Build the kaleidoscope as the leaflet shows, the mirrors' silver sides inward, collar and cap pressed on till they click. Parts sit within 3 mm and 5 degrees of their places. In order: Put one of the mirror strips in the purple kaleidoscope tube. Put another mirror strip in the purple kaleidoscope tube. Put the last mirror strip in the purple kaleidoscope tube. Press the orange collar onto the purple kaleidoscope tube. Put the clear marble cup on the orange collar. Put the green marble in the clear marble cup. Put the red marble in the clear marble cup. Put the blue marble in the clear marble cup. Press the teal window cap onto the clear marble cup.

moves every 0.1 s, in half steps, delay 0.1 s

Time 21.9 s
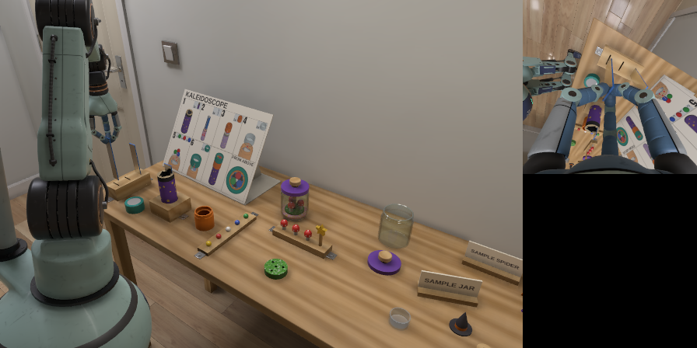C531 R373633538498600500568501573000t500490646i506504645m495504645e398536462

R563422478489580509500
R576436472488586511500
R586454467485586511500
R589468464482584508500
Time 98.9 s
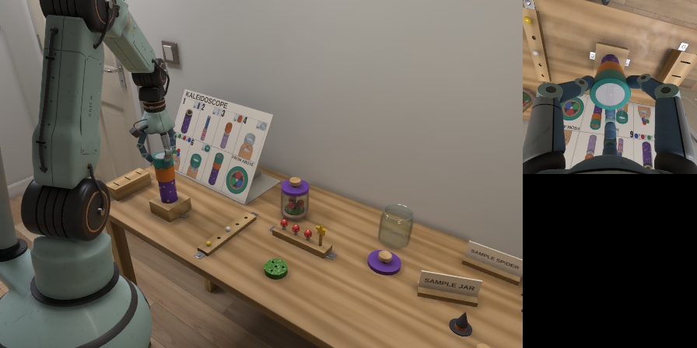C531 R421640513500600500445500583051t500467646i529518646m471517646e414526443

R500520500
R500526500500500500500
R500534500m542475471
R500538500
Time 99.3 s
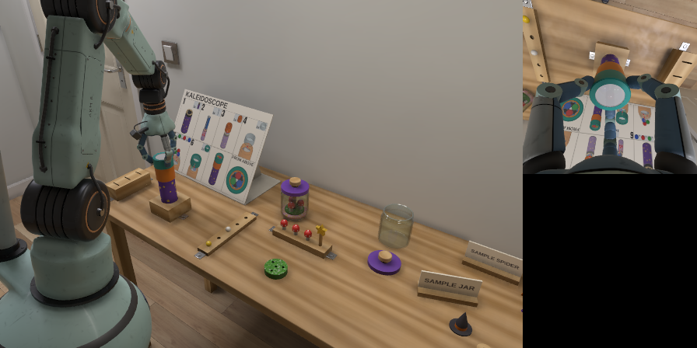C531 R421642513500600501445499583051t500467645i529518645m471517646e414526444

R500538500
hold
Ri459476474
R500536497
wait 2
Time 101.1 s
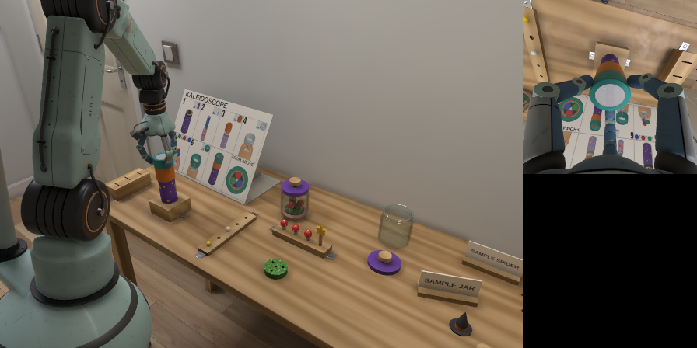C531 R421642513500600501445500583056t500464645i532519645m469519645e414526444

Rt500493501i506503501m493504501
Rt500496501i504502501m495502501
R500494500
R500474500m500499500
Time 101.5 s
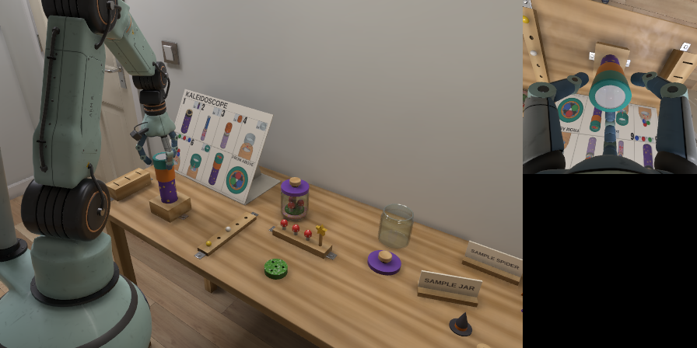C531 R421642513500600500445500583070t500457646i537522646m463522647e414527444

R500450500
R499430499
R500418500
R500430500
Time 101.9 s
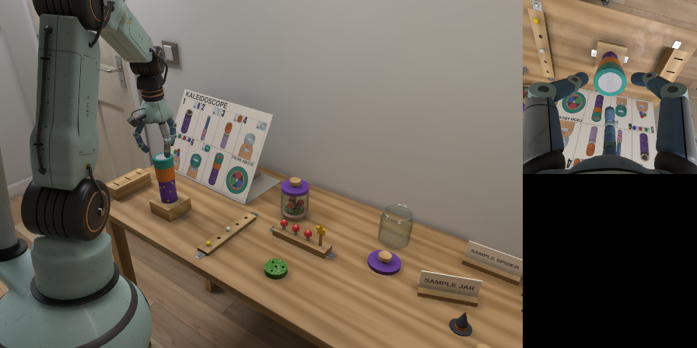C531 R421630513500600501445500583070t500457646i537522646m463521646e413524439

R500452500
R500474500
R500492500
hold
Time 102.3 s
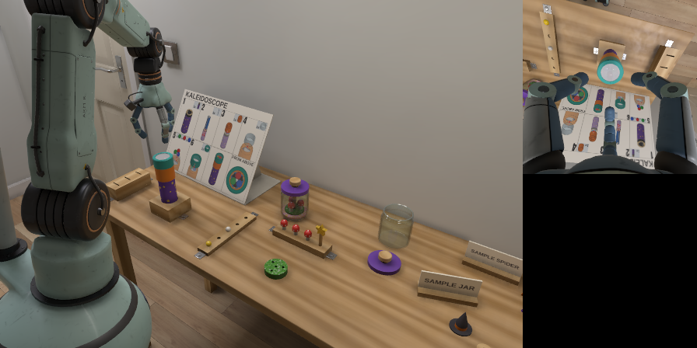C531 R421621512500600500445500583070t500457646i537522646m463521646e413522434

hold
hold
hold
hold
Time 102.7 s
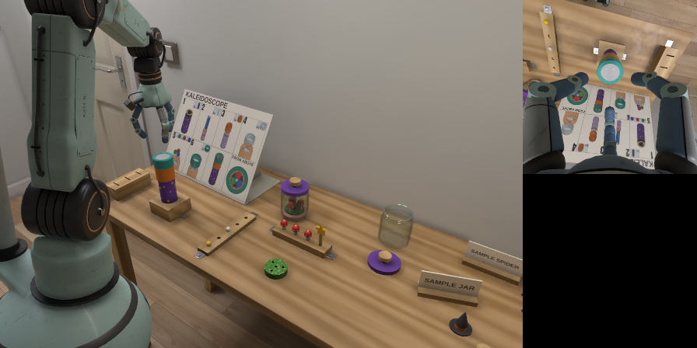C531 R421621512500600500445500583070t500457646i537522646m463521646e413523434

hold
hold
hold
hold
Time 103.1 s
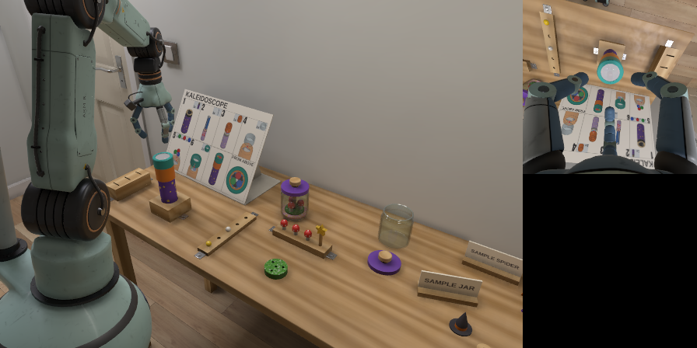C531 R421621512500600500445500583070t500457646i537522646m463521646e413523434

done
